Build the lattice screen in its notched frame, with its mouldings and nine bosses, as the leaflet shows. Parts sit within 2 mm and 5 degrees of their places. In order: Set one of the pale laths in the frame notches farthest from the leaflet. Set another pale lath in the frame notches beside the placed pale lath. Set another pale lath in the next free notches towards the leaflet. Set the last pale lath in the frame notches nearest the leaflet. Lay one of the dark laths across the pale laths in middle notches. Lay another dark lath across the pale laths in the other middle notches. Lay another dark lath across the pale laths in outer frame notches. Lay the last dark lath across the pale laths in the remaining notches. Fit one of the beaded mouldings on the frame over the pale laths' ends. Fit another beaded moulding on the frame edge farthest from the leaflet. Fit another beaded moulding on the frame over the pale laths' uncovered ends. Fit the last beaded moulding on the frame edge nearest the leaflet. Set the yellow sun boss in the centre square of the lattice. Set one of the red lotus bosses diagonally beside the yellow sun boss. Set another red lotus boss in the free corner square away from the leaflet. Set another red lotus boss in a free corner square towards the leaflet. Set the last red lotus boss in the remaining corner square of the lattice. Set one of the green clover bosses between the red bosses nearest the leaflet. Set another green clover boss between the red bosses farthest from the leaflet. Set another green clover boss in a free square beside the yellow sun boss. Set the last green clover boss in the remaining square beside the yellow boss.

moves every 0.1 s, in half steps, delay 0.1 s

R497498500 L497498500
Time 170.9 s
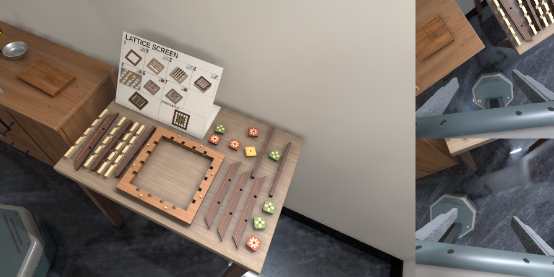C558 R363678300500600500563500422128e362587219 L341665402500600500563500422128e265584438

B501499501
B502495502
B505489504
B507482506
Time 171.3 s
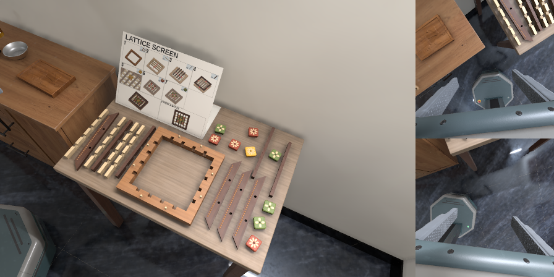C558 R364677301500600500563500422128e363587219 L341665402500600500563500422128e266584438

B510477508
B513471511
B516466513
B517461515
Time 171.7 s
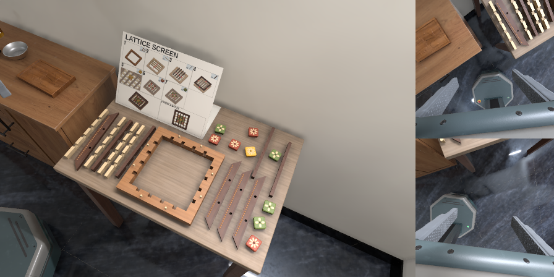C558 R374678299500600500565500424128e374587217 L349665399500600500565500424128e271585434

B519457516
B522452518
B524448519
B525444521
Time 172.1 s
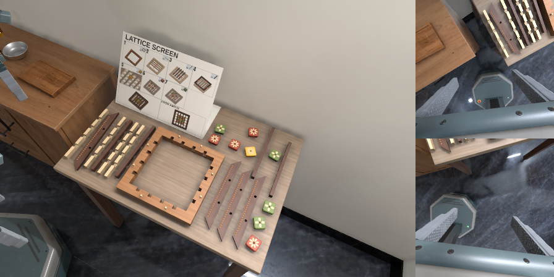C558 R392677297500600500568500427128e395587215 L362665396500600500568500427128e282584427

B527441522
B529438524
B530435524
B531433525
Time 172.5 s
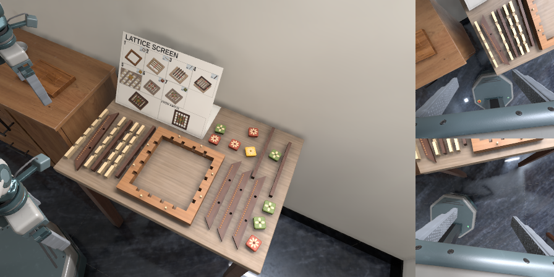C558 R417678295500600500573500432128e423587214 L381665392500600500573500432128e298584419

B532431526
R497498500 B533430527
B533428527
B533428527
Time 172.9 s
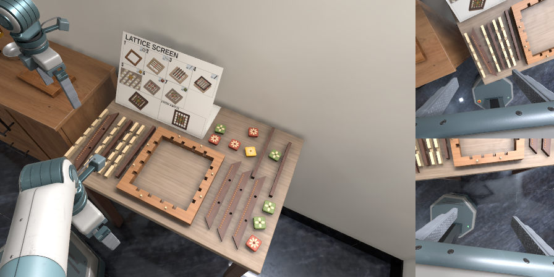C558 R445678295500600500578500437128e458587215 L402665389500600500578500437128e317584410

B533428527
B532430526
B532431526
B531432526
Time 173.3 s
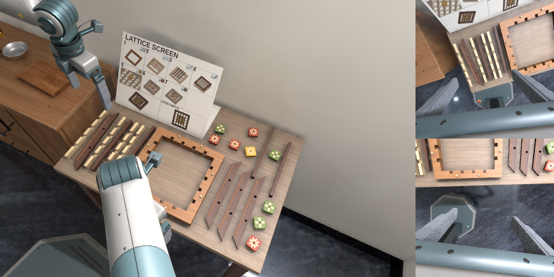C558 R475678297500600500582500443128e493587218 L424665388500600500582500443128e338584402

B531433525
B529436524
B528439523
B526442522
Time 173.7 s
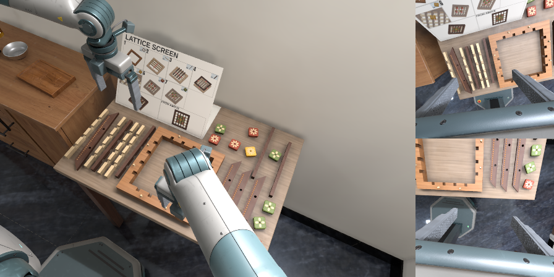C558 R501678302500600500586500449128e526587224 L445665388500600500586500449128e358584396

B525446520
L494498499 B523450519
B521454517
B519458516
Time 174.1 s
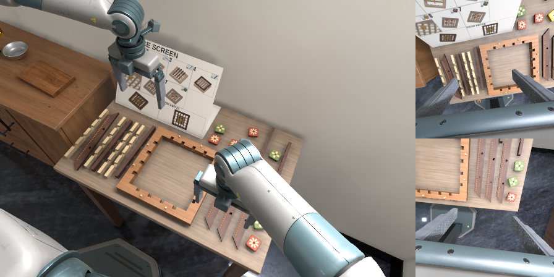C558 R522678307500600500589500454128e552586231 L461665390500600500589500454128e375584393

B516464513
B514469512
B511474510
B509480508
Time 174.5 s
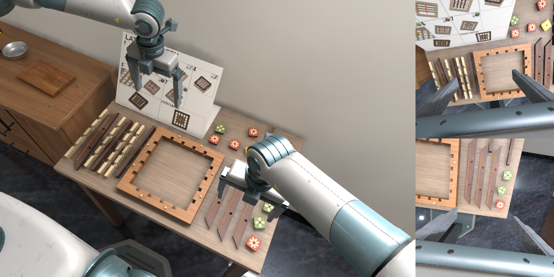C558 R536678310500600500591500458128e570586236 L472665391500600500591500458128e386584391

B506486505
B504492503
hold
hold
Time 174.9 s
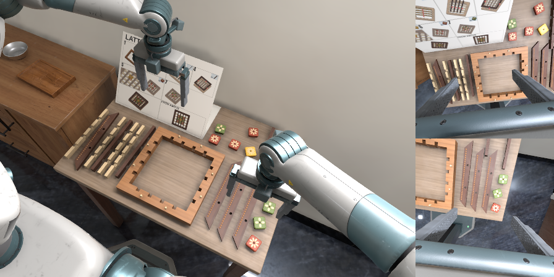C558 R541678312500600500591500459128e577586239 L476665392500600500591500459128e391584390

hold
hold
hold
R499472498500500500460 L476512498500500500460
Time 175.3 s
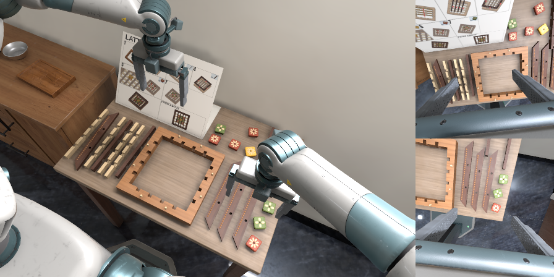C558 R541677312500600500591500459128e577587239 L475665392500600500591500459128e391584390

R499454496500500500460 L450526498500500500460
R500472477500500500460 L412548497500500500460
R506516455500500500460 L388562498500500500460e406524522
R519568433500500500460 L374572496500500500460e392528520
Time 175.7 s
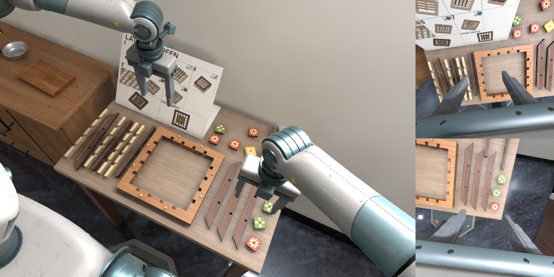C558 R542673310500600500591500459088e577586236 L468670392500600500591500459065e386586392

R533598422500500500460 L371576496500500500475e389532517
R543604421500500500475 L377574494e391536513
R548600425 L382570495e397538511
R548586435 L395562495e409536507
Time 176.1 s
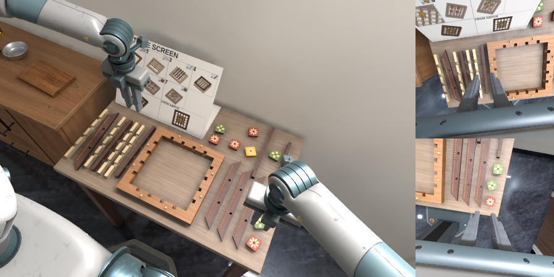C558 R547687299499600501591501459025e582603224 L448682392500600500591500459025e368590394

R545570447 L411552496e425532505
R542558460e497722457 L425546497e438528502
R543550464e482698471 L433540498e444526500
R550550464e470658468 L432542500e443528498
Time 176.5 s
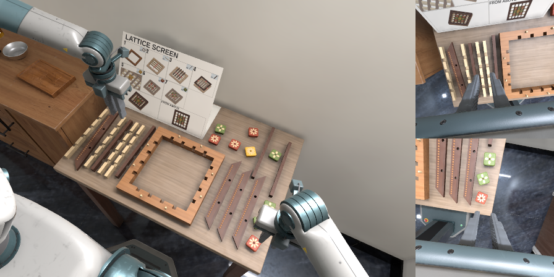C558 R554699291499600501591502459025e585639212 L434690391500600500591500459025e355595395

R571556458e461618452 L415552498500502500500e424538496
R594562458e458574442 L394566496e409548490
R618564470e471514446 L381576496e387576488
R629556491e494466469 L374584496e377592481
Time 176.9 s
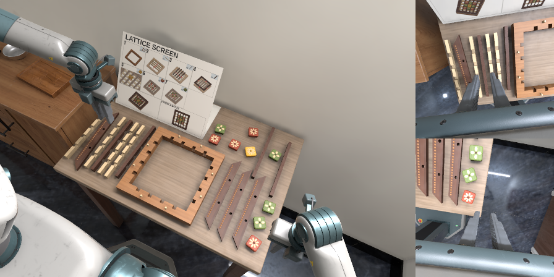C558 R565708286498600501591502459025e579663206 L421699391500600500591500458025e343600394

R630542531e527410515 L374588496e372612475
R617526569 L376588497e375606462
R588508594499502496500 L392580497
R561496602 L408572498
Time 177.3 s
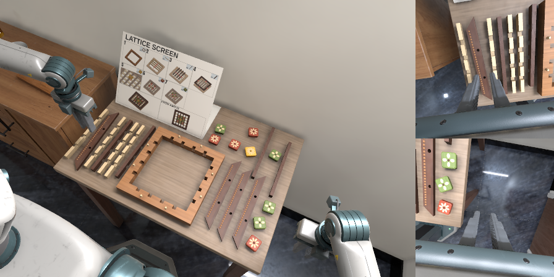C558 R584715291498600500591502459025e580654204 L402713390500600500591500458025e324616390

R537488608 L426562496e433564466
R518484622 L444556496e449558473
R502482640 L459546496
R487482654 L476530498
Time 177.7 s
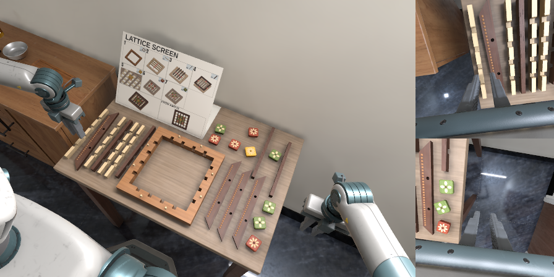C558 R591714308499600499591500458025e587625224 L391723390500600500591500458025e311627384

R475486658
R465488658
R457492657
R450498655 L499498498
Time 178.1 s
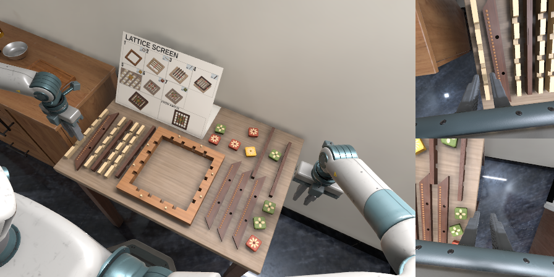C558 R587713331500600499591500458025e587608252 L389726390500600500591500458025e309630383

R449514643
R455544615
R467568581
R481574545
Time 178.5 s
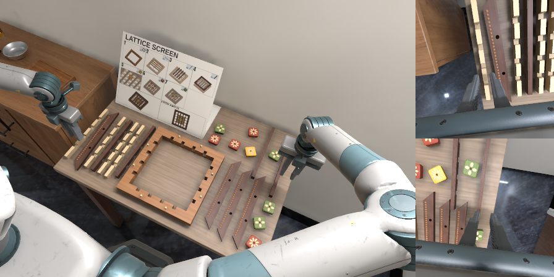C558 R580716353500600499591500458025e582605277 L389726390500600500591500458025e309630383

R490562520
R496538505
hold
hold
